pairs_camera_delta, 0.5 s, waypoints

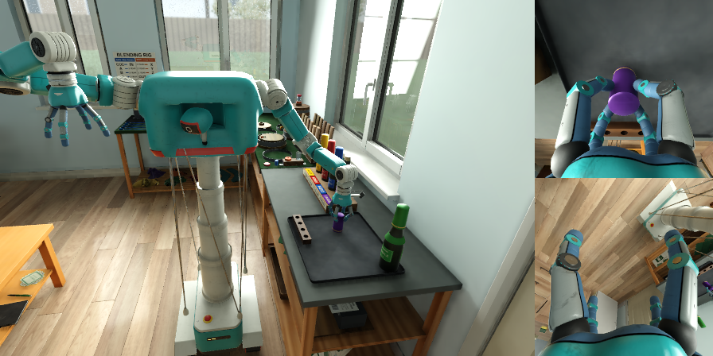R -515 -121 786, -2 90 44, 99 -5 14, 126, tips 0 -73 123, 72 0 123, 0 72 123, -72 0 123. L 318 172 1281, -3 89 45, 81 29 -52, 39, tips 0 27 123, 26 0 123, 0 -26 123, -25 0 123. Base. Camera 793, 2 -90 -44

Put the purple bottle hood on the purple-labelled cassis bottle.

R: position x=+0 y=+0 z=+0 thumb thumb_x=+0 thumb_y=+0 thumb_z=+0 index index_x=+0 index_y=+0 index_z=+0 middle middle_x=+0 middle_y=+0 middle_z=+0 ring ring_x=+0 ring_y=+0 ring_z=+0 | L: position x=+17 y=-94 z=-13 rotation rx=-0.1 ry=+0.1 rz=+0.0 grip=-15 thumb thumb_x=+0 thumb_y=-2 thumb_z=-1 index index_x=-5 index_y=+0 index_z=-1 middle middle_x=+0 middle_y=+4 middle_z=-1 ring ring_x=+5 ring_y=+0 ring_z=-1 | base forward=+0 left=+0 turn_left=+0.0
